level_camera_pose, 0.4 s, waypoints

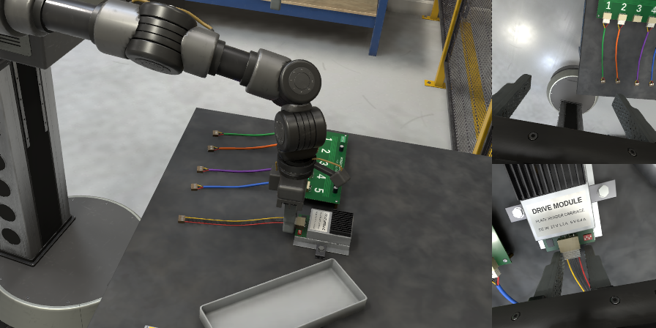R 140 830 914, 3 100 -1, -20 0 -98, 28. L 119 549 1320, 0 100 0, -34 0 -94, 110. Camera 1676, 4 61 79, 100 -7 0
R535708478503600499480500402028 L530637580500600500466500406110

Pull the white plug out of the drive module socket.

R535708478503600499482500402000
